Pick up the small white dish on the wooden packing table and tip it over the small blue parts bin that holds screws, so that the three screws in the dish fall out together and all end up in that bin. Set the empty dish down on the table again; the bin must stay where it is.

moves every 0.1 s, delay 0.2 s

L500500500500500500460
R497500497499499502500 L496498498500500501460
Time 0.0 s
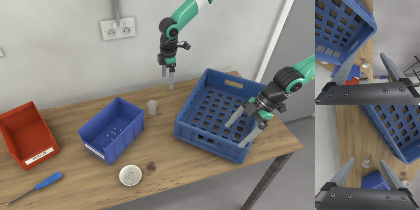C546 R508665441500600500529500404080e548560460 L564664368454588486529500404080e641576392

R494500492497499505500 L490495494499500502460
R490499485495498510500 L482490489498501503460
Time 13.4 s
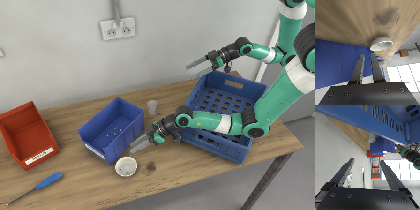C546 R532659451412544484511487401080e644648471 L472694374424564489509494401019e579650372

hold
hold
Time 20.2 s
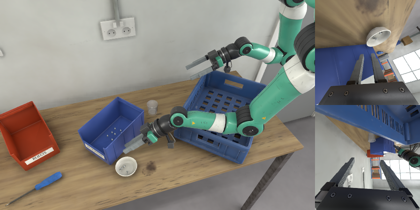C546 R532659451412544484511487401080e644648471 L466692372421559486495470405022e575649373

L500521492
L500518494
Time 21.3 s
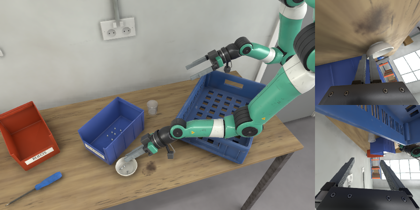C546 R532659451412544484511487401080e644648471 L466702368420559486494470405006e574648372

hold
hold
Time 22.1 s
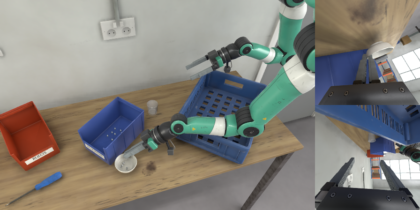C546 R532659451412544484511487401080e644648471 L466694368419557485497470405005e575649372

L496454499501496508500
L497465499501497506500
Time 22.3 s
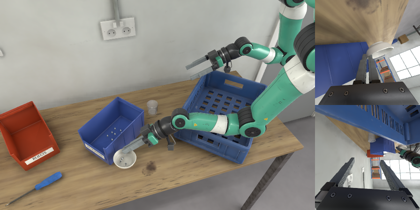C546 R532659451412544484511487401080e644648471 L465686368417554483500470404005e577649372

L499480500
L500491500
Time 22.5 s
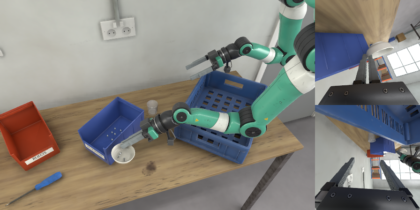C546 R532659451412544484511487401080e644648471 L464677368415550481504471404005e577649372

hold
hold
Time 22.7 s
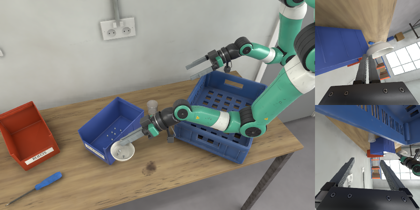C546 R532659451412544484511487401080e644648471 L464674368415549481505472404005e577649372

hold
L497488501502498503500
L493477505503496505500
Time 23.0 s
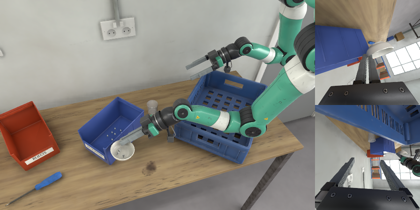C546 R532659451412544484511487401080e644648471 L464674368415548481505472404005e577649372

L481475518504495506500
L470482532504495505500
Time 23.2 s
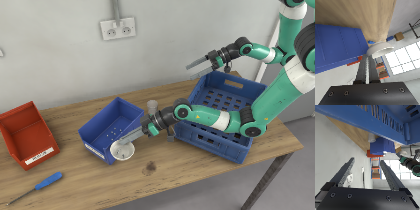C546 R532659451412544484511487401080e644648471 L464672368414547480507473404005e577649372

L462490543506496503500
L461493546508497501500
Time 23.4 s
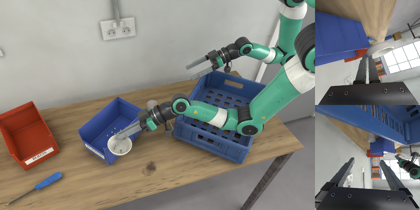C546 R532659450412544484511487401080e644648471 L461667371413545479511475404005e575649373

L465494542513497500500
L472494534518497500500
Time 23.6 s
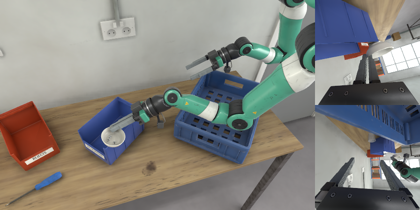C546 R532659451411544484511487401080e644648471 L454666380413544478514479403005e568646377

L481493522522496500500
L489494512523496500500
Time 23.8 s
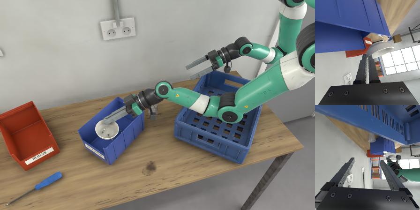C546 R532659451411544484511487401080e644648471 L447665387413545479516487402005e560642381

L495497504523496500500
L497502501523496500500
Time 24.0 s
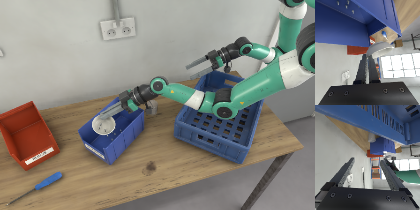C546 R532659451411544484511487401080e644648471 L444663391414548484519501402005e556638383

L498508499523496500500
L498513498523497499500
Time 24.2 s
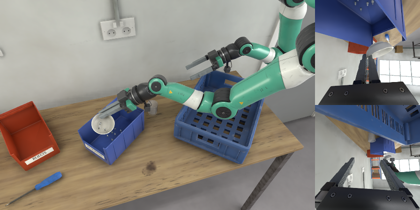C546 R532659451412544484511487401080e644648471 L443663391414550489521515403005e555638382

L498518496523497498500
L497521495523497497500
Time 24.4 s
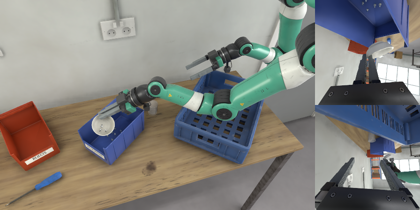C546 R532659451412544484511487401080e644648471 L443664391414551492523525406005e554638381

L497524494523496496500
L497524494523497495500
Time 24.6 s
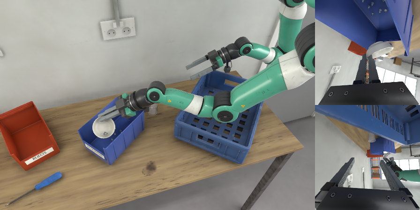C546 R532659451412544484511487401080e644648471 L442668391415553500526541413005e554638379

L498523493522497494500
L497521492522497494500
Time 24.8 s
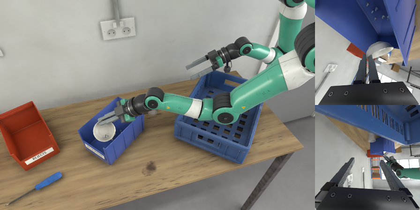C546 R532659451412544484511487401080e644648471 L442672390416555505529553420005e554638377

L497519491522496493500
L497515491522496493500
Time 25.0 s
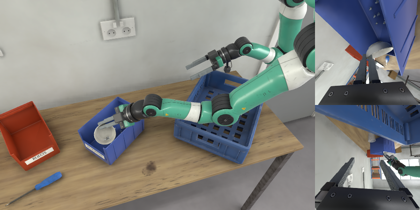C546 R532659451412544484511487401080e644648471 L441676388418557512533562429005e553637375

L496509492522496494500
L496504493522496494500
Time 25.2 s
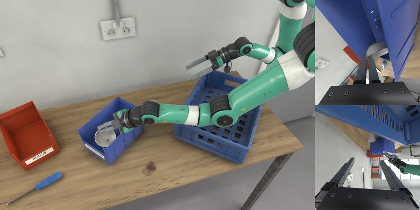C546 R532659451412544484511487401080e644648471 L441680387420558518537570439005e551636373

L496500494522496494500
L496498494522496493500
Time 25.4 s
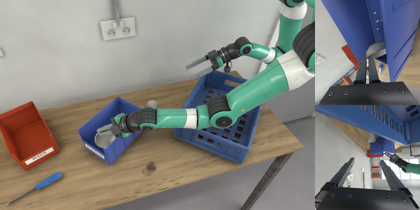C546 R532659451412544484511487401080e644648471 L440681385422558524541576449005e549635370

L496498495522496492500
L496498496521496492500
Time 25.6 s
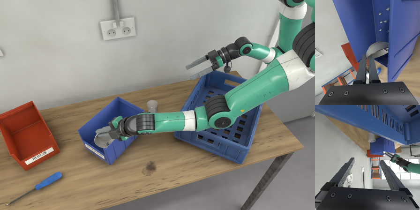C546 R532659451412544484511487401080e644648471 L439681384423557529545580461005e547633368

L496495495521494497500
L496490493520493503500
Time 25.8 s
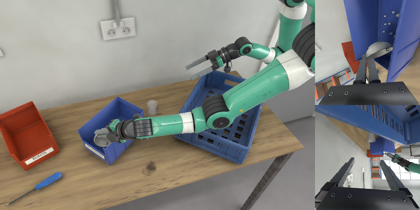C546 R532659451412544484511487401080e644648471 L439681383426557535550582474005e544630366

L498488491520491506500
L498487490520491507500
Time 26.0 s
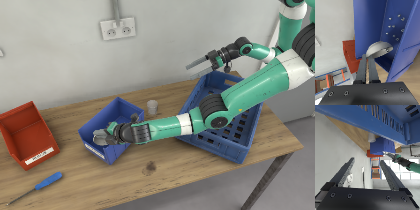C546 R532659451412544484511487401080e644648471 L438680383426555539553583483005e541627364

L499487489520490508500
L499488487520490508500
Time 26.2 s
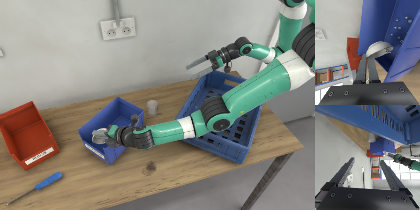C546 R532659451412544484511487401080e644648471 L437678381421545541550587500005e543628362

L501488486520489508500
L502487485519490509500
